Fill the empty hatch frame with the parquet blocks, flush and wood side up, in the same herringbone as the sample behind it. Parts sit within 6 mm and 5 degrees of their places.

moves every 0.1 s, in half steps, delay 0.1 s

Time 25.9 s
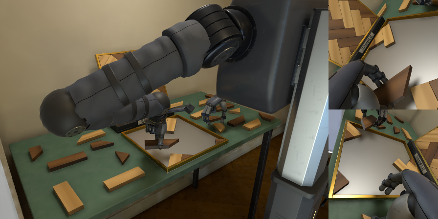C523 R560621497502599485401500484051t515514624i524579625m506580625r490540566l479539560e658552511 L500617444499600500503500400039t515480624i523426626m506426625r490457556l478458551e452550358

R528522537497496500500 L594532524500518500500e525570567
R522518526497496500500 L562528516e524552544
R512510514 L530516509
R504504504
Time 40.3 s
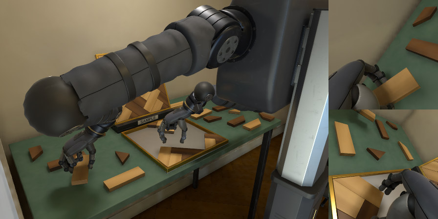C523 R509619451500600500401500513051t515514625i524580626m506580626r490541563l478539557e602593488 L434617406500600500598500521039t515480624i524426625m506426625r490458557l478458551e457538337

R560496550e567476545 L541500573501568501500
R560498550r500499501e568470544 L543500572501568499500
R559500549r500499501e571466541 L543500572501568499500
R559502549 L545498572501568499500
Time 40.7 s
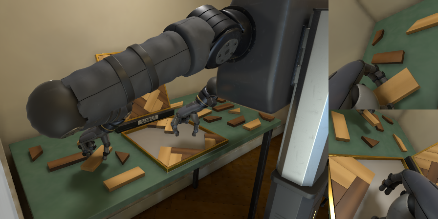C523 R522617461500600500401500513051t515514625i524580626m506580626r490541565l479539559e617588497 L443617422500600499596500471039t515480624i524426625m506426625r490457555l478458551e456540340

R559500551 L547498570500568500500
R559500551 L548500569501568501500
R557500550 L549500567501568501500
R559500549 L551498566501568499500
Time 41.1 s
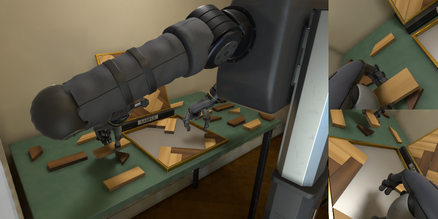C523 R534617472500600500401500513051t515514625i524580626m506580626r490540566l479539559e633579504 L453617437500600499570499428039t515480624i524426625m506426625r490457555l478458551e455544345

R560500550500502500500 L552498564501568499500
R560500550500506500500 L555500564500568500500
R559502549500508500500 L556500563500568500500t500485497
R557500550500512500500 L556498563500568500500e476498570
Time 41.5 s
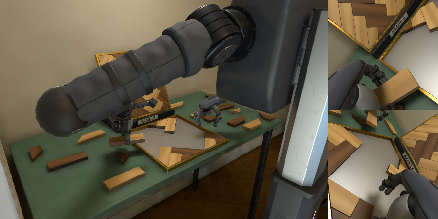C523 R549617484500600500401500515051t515514625i524580626m506580626r490540566l479539559e648565510 L466617453500600500520500402039t515480624i524426625m506426625r490457555l478458551e452547354

R559500551500518500500 L556498560500568500500
R560500550501526499500 L559498560501568501500
R559502549501530499500 L562500557501568499500
R559502549500532500500 L563500555500568500500
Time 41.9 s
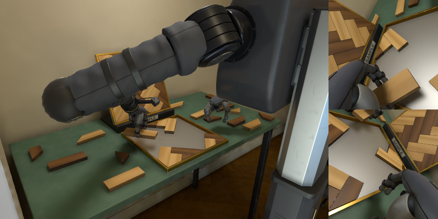C523 R561617494500600500404500528051t515514625i524580626m506580626r490540566l479539559e660549511 L478617466500600500471500404039t514480624i524426625m506426625r490457555l478458551e448547370

R560506550500534500500 L564498554500568500500
R560508550500534500500 L566498553500570500500
R559512551500534500500 L567500551500570500500
R557516550500534500500 L569500550501568499500
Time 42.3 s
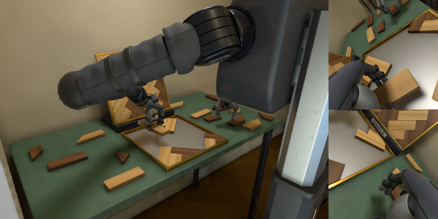C523 R574618505500600500414500550051t515514625i524580626m506580626r490540566l479539559e666534512 L492617478500600499428499431039t514480624i524426625m506426625r490457555l478458551e448548391

R559520549500534500500 L569498550501568499500
R557522547500534500500 L570500548500568500500
R550522540500528500500 L573514545501568501500
R537518531501522499500 L570528540501566501500
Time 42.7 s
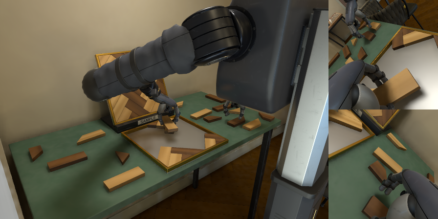C523 R585621514500600500426500568051t515514625i524580626m506580626r490540566l479539559e666524514 L505617487500600500405500468039t514480624i524426625m506426625r490457555l478458551e456552413

R526516522500516497500 L552532529500550500500e561510578
R520514516500512500500 L533526517500530500500
R512508508500506500500 L514514508501514501500
hold
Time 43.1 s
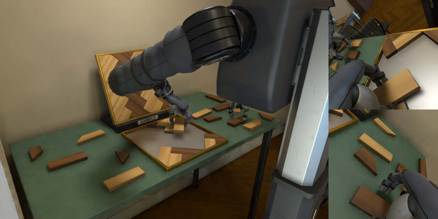C523 R593625521500600500438500578051t515514625i524580626m506580626r490540566l479539559e666523514 L518623495500600500400500509039t514480624i524426625m506426625r490457555l478458551e469555430

hold
L499500499
R499502499
R499512499 L499506499
